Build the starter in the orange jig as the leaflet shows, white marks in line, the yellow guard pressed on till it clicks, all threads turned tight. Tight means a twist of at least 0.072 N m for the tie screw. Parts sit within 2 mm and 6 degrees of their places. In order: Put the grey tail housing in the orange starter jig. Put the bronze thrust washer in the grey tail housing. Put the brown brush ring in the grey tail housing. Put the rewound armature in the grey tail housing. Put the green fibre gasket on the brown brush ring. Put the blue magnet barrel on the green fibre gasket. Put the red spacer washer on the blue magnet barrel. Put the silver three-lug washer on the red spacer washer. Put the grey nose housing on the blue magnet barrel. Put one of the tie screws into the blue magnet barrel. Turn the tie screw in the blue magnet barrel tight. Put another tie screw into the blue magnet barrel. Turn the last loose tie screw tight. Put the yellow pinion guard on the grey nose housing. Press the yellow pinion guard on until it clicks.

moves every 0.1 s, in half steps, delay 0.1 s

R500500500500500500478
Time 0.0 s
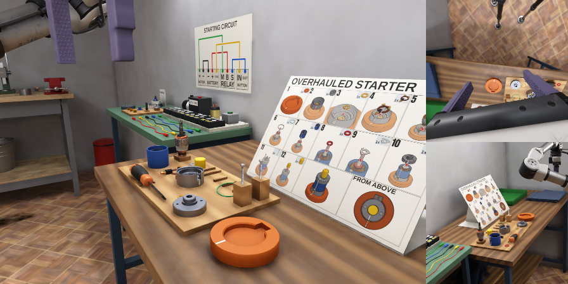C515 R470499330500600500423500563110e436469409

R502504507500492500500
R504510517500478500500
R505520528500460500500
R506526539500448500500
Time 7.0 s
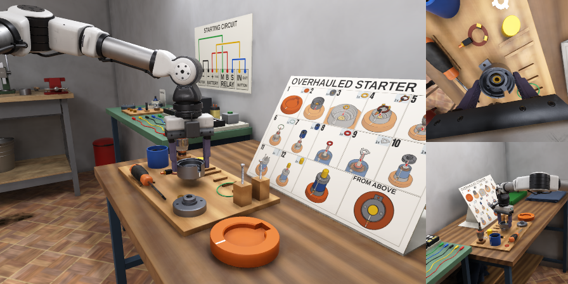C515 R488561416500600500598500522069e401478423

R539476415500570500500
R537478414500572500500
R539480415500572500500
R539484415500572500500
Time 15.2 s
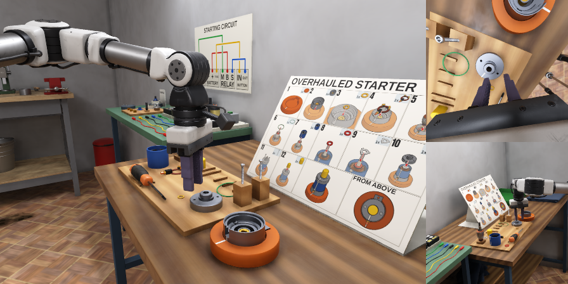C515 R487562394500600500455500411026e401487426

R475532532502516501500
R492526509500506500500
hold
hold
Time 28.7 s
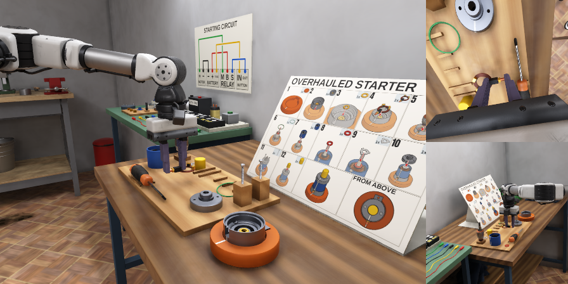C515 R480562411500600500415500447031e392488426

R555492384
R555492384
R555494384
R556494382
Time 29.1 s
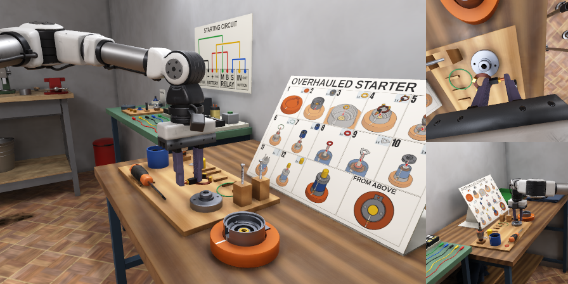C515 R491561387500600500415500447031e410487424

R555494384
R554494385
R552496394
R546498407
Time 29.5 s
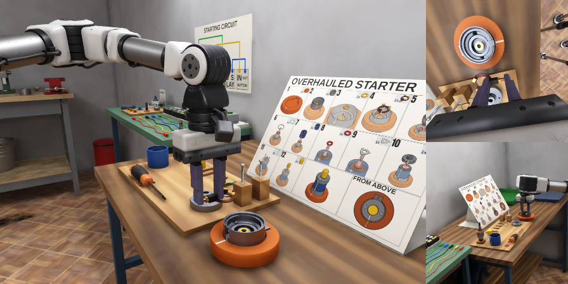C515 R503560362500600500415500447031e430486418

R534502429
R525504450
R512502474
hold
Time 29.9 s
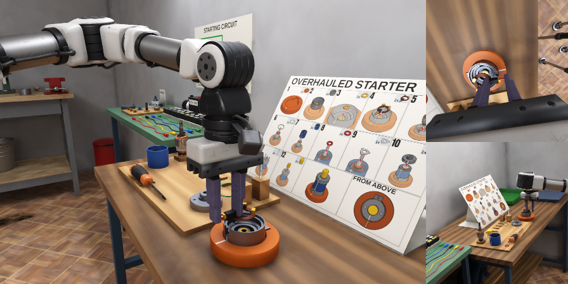C515 R507560353500600500415500447031e440487412

R500500500
R500500500
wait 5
R500502500
R502506501499500502500
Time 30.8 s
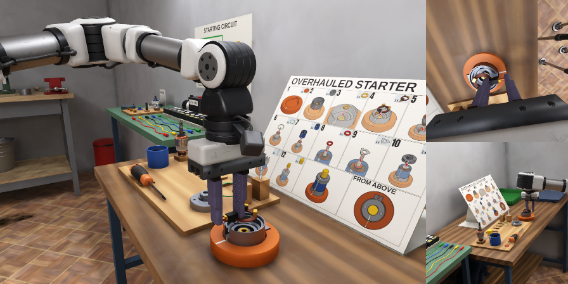C515 R507561353500600500415500447031e440487412

R502508501
R500510500
R498508499
R500506500
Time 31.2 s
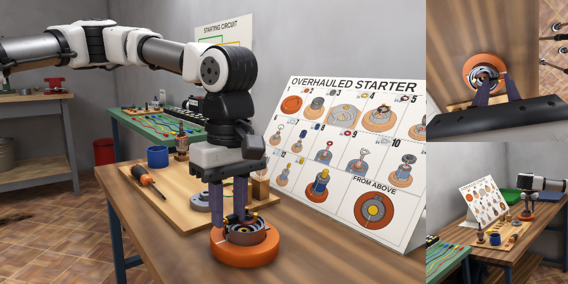C515 R507562353499600500415499447031e441488412

R500504500
hold
R500504500
R500508500
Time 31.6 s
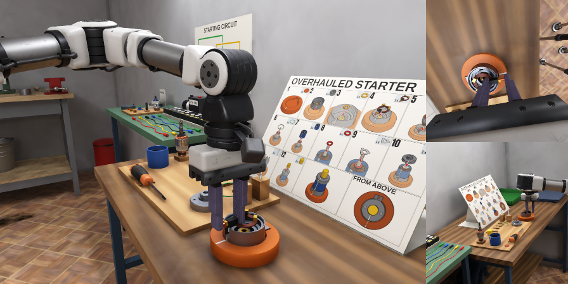C515 R507563353499600500415499447031e441488412

R500512500
R500512500
R500510500
R500506500
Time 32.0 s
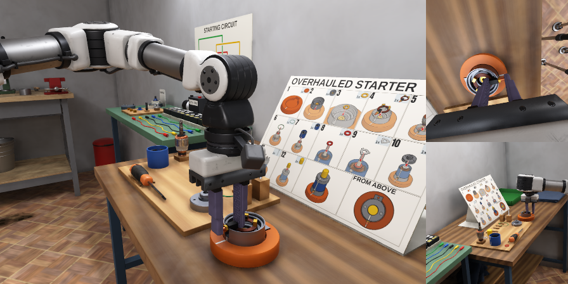C515 R507565353499600500415499447031e441489412

R500504500
hold
R500504500
R500504500
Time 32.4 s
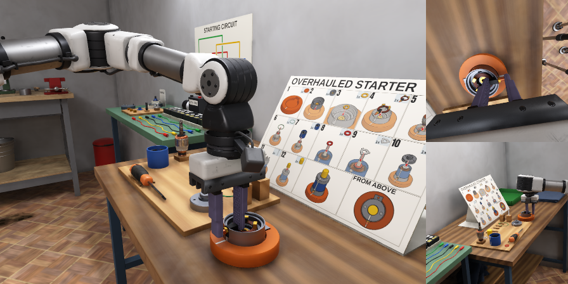C515 R507566353499600500415499447031e441490412

R500506500
hold
R500502500
hold
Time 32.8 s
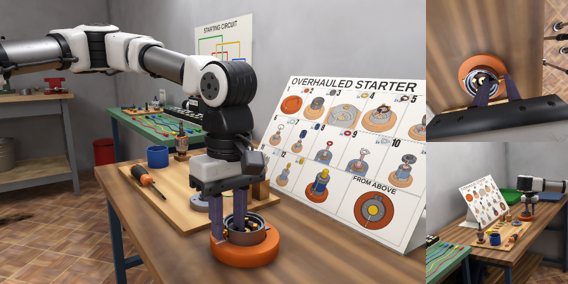C515 R507567353499600500415499447031e441490412

hold
hold
R500500500500500500510
R500500500500500500508
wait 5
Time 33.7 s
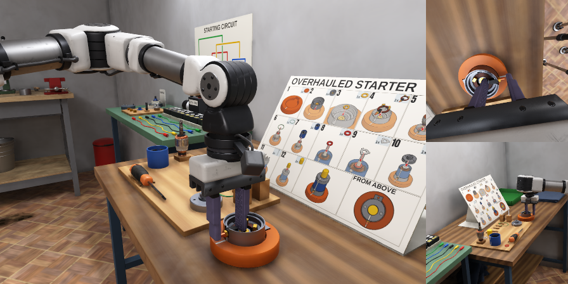C515 R507567353499600500415499447039e441490412

hold
R499478502
R498454509500500500523
R490446539e464478517
R480454572500502500500e440484530
R471466601500502500500e421488537
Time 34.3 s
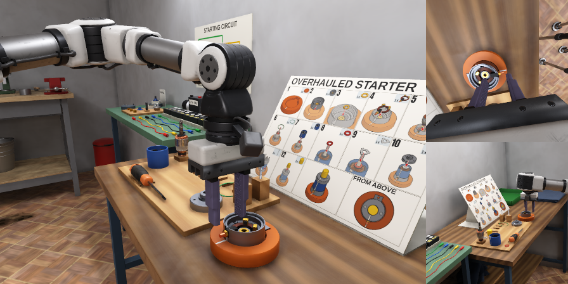C515 R505558360500600499415499447050e435486415

R467474614e413492536
R467480622502502501500
R467480622500504500500
R467480622
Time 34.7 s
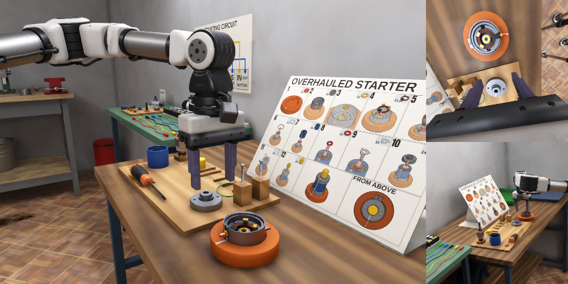C515 R500553381500600500414499448062e417485422

R467480622501502498500
R467480622503502500500
R467478622
R467478622502502501500
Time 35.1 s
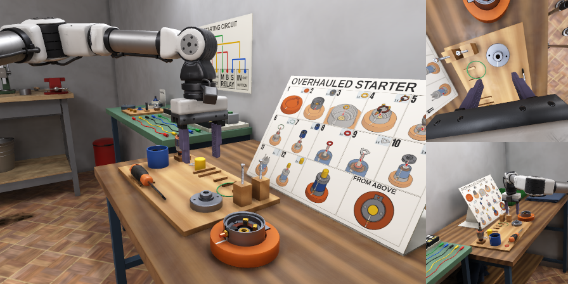C515 R493549405500600500413500450062e403484425

R468480620500504500500
R466480619
R465480620
R467478622503502500500
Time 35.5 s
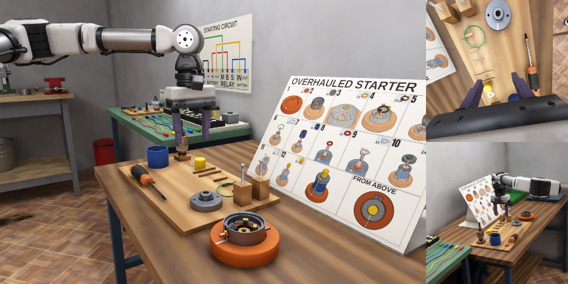C515 R486545430500600499412500452062e395485425

R467480622
R467480622503504500500
R468482617
R472498603500502500500
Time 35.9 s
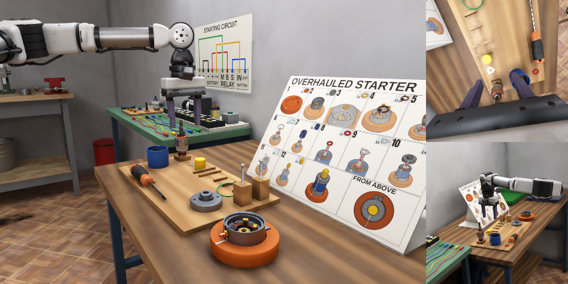C515 R479541454500600500412500453062e394485426

R479518582
R487536549
R497540519
R502528501
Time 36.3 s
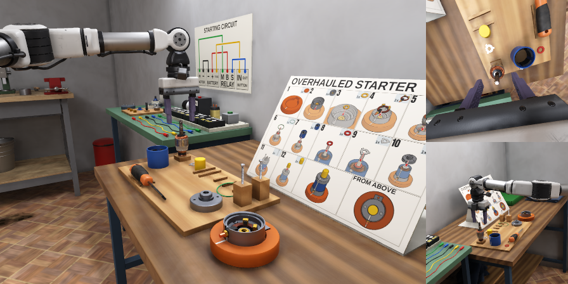C515 R475545468500600499411500454062e395489426

hold
hold
hold
hold
hold
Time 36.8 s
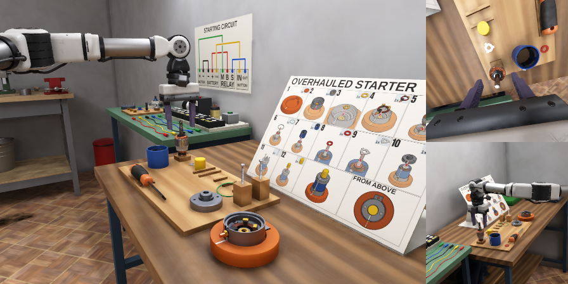C515 R475547468500600500411500454062e395489426

hold
R498520499
R497538500
R497554503
R500552503
R500544500
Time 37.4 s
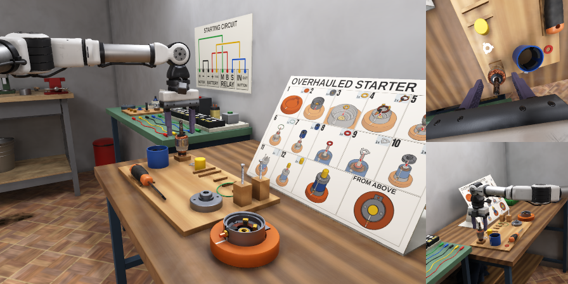C515 R475556468500600500411500454062e395494427

R500532500
R500516500
hold
hold
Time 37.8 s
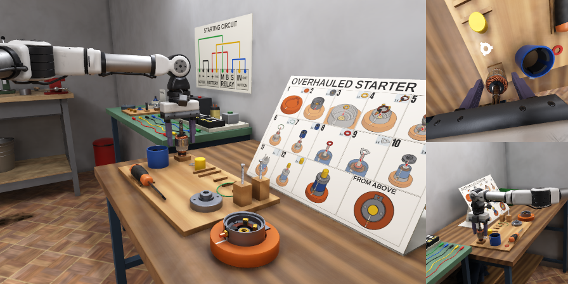C515 R475560468500600500411500454062e395496427

R500500500500502500471
hold
R500500500
hold
hold
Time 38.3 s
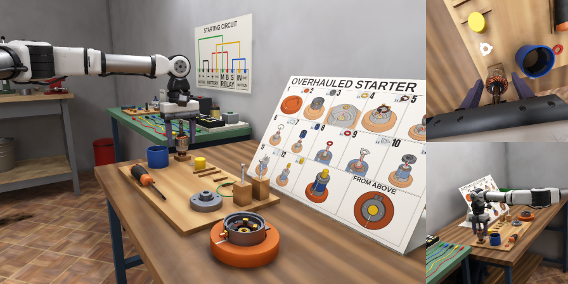C515 R475560468500600500411500455059e395496427

hold
hold
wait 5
R500474500
R502450494
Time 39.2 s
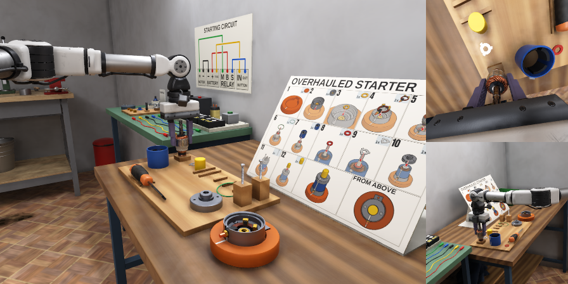C515 R475560468500600500411500455043e395495427

R510434467
R522440435
R534462402
R541482385
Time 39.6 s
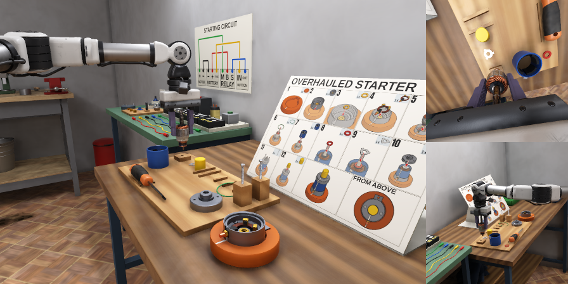C515 R479549457500600500411500454043e394489426

R543496373
R544496372
R544496372
R546496373
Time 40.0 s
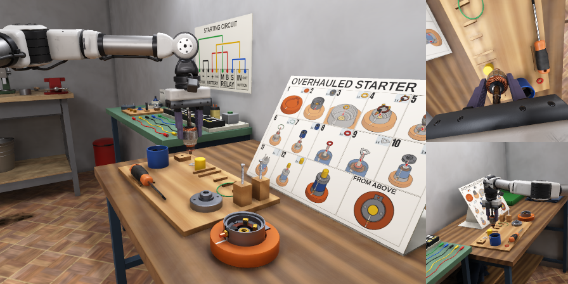C515 R486548435500600500411500454043e398486426

R545496375
R545496375
R542496375
R543496376
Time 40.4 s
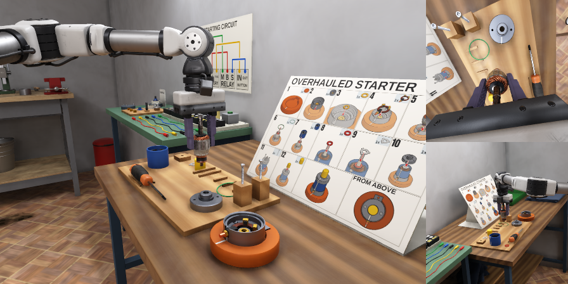C515 R496548410500600500411500454043e408484424

R545496375
R545498375
R543500373
R543502376
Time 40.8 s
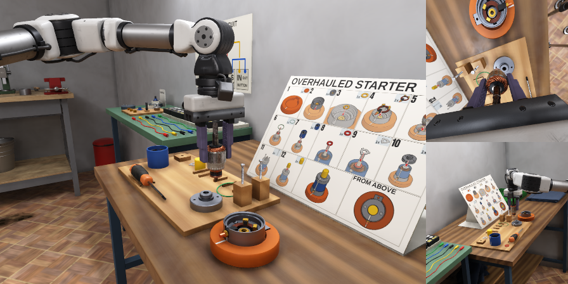C515 R504548385500600501411500454043e424483420

R541502385
R536502399
R526504424
R516506448
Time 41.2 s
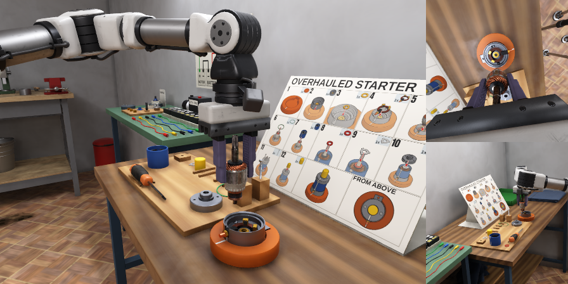C515 R512549362500600501411500454043e439482412

R509504474
R503500490
hold
hold
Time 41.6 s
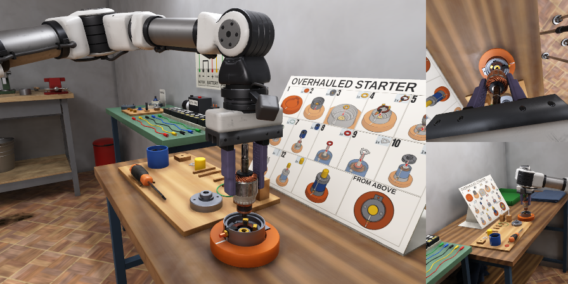C515 R514550357500600501411501454043e441483411

hold
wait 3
R500500500
R500502500498500499500
R502506501
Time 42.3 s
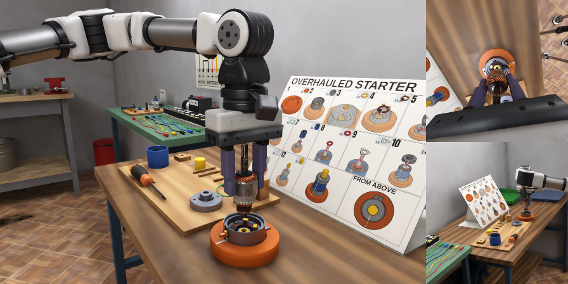C515 R514550357501600500411501455043e441483411

R502508501
R500510500
R498510499
R498510499
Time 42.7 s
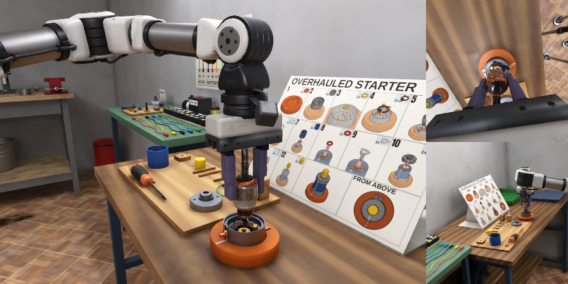C515 R514553358501600500411501455043e441484411

R500510500
R500510500
R500510500
R500508500
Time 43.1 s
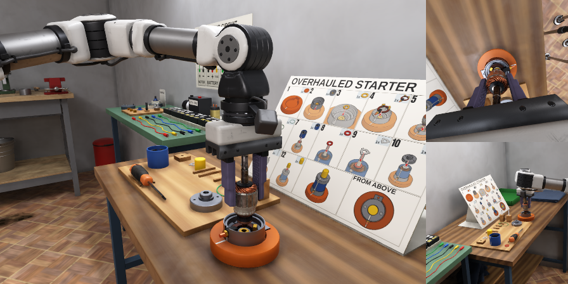C515 R514555358501600500411501455043e441486411

R500504500
hold
R500500500
hold
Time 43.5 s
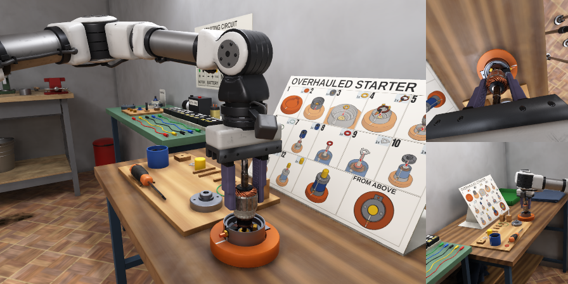C515 R514556358501600500411501455043e442486411

R500502500
R500502500
R500506500
R500506500
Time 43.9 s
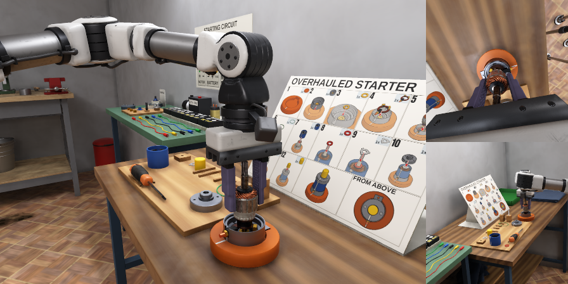C515 R514557358501600500411501455043e442486411

R500508500
R500504500
R498502499
hold
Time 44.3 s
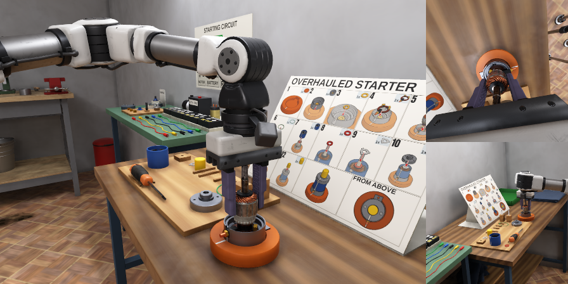C515 R514559358501600500411501455043e442487411

R500500500
hold
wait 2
R497496500
R497498500500500500515
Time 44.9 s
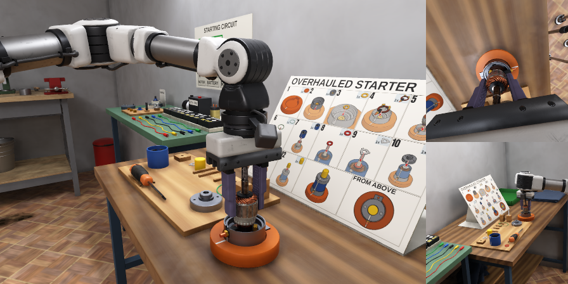C515 R514559358501600500411501455043e442487411

hold
hold
hold
hold
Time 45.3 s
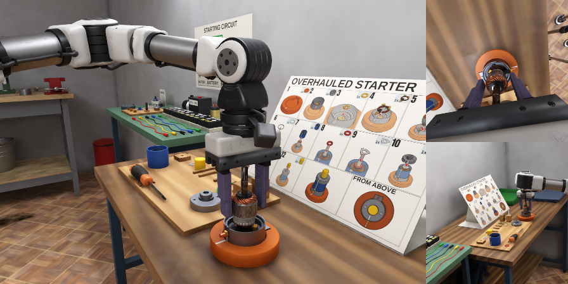C515 R514559358501600500411501455058e442487412

R500502500
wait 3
R500478500
R500452500
R499422502
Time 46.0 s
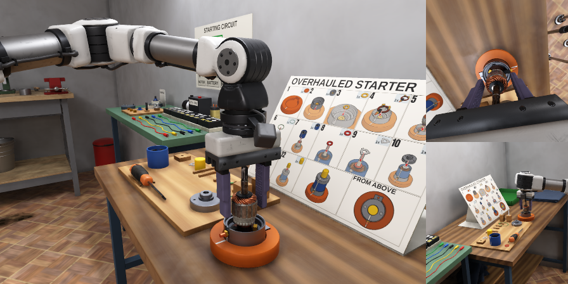C515 R514556358501600500411501455058e441485411

R498412506500502500513
R496426536492512501500
R495456570482524500500
R493490600474532499500
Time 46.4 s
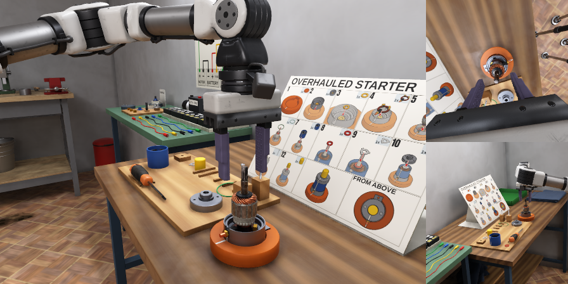C515 R513541364501600494408498462067e435481414

R490512610472536499500
R488522611470536498500
R490524613471538494500
R490524613471538491500
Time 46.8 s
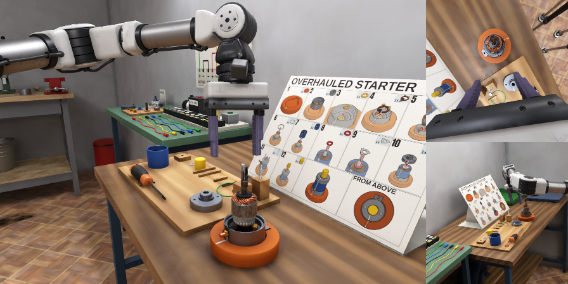C515 R511543383498597476402494483071e424494421

R490526607471534491500
R492538583478526492500
R496552554487518494500
R499556526494510498500
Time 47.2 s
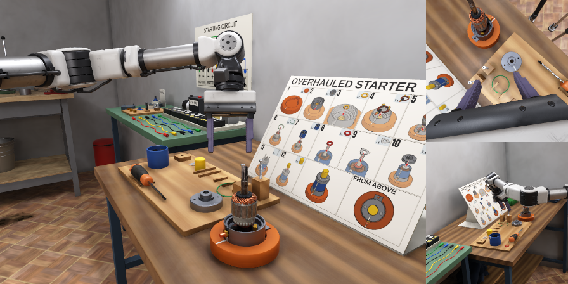C515 R509550403497591459400499505071e421504423

R501548508
R500528500
hold
R500500500
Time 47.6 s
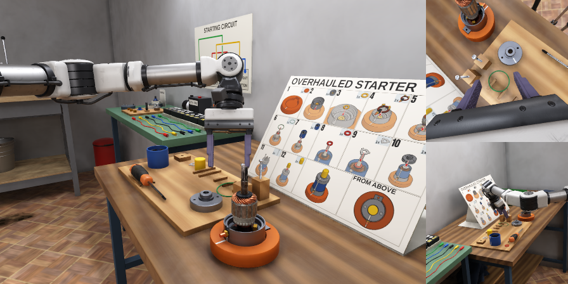C515 R509558405496590458400500508071e421508423

hold
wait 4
R501518498500500494500
R501538498499500492500
R501552498499500492500
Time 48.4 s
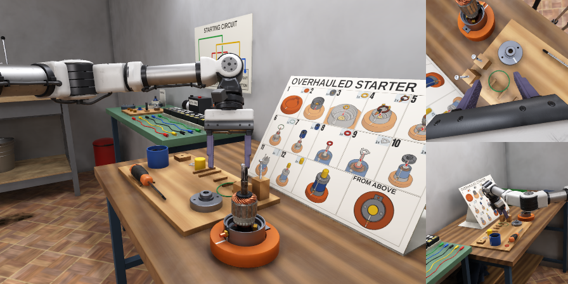C515 R509560404498591458400502508071e420510423

R500550500
R500544500
R500532500
R500518500
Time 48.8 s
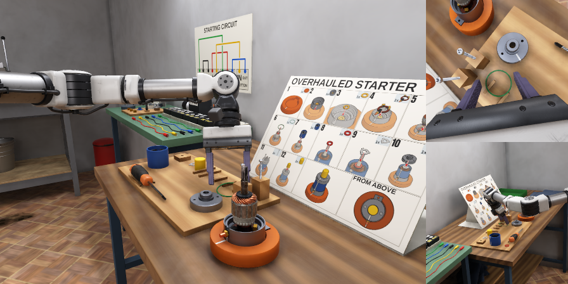C515 R509569404501591458400504508071e419515423

R500508500
hold
hold
hold
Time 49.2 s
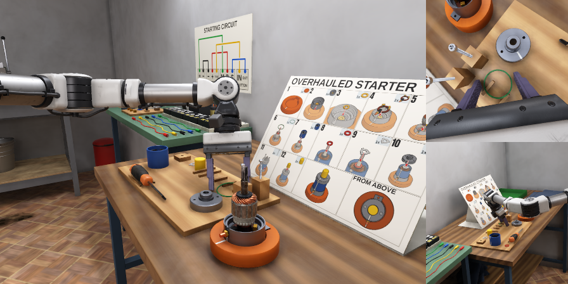C515 R509571404501591458400504508071e419515423

R500498500500500500488
hold
hold
hold
hold
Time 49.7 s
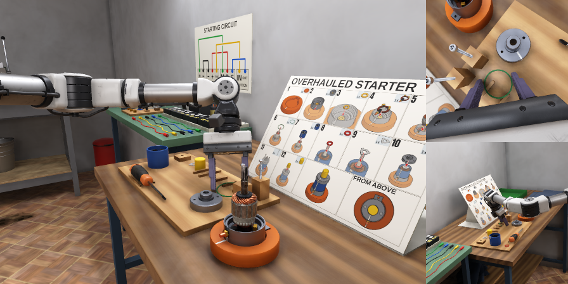C515 R509571404501591458400504508062e419515423

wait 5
R500476500
R500448500
R500414500
R500398494
R502396470499502502500
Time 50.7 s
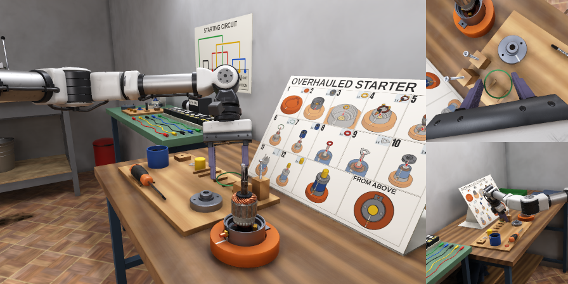C515 R509559404501591458400505508062e419508423

R505410436496502502500
R510432403495500503500
R511452383493500505500
R512462373493500505500
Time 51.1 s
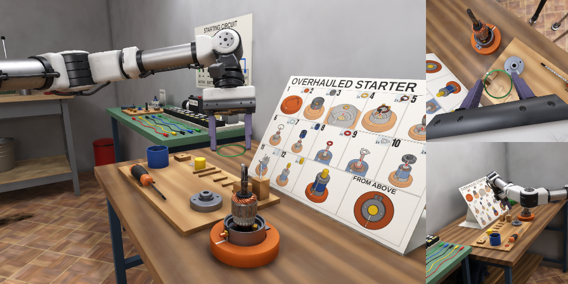C515 R511542390499590456400503508062e423501422

R510466374492500503500
R511474383493500502500
R509482394495500503500
R508492417496500502500
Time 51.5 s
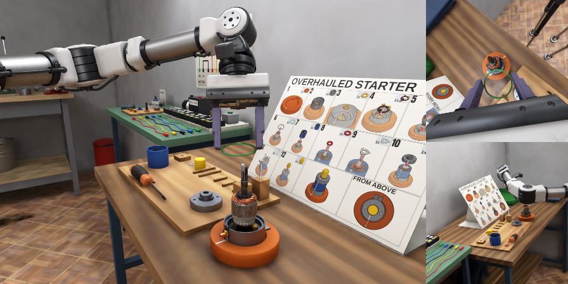C515 R513536363497588452400501508062e430500419

R506496441496500502500
R502498470
R501500490
hold
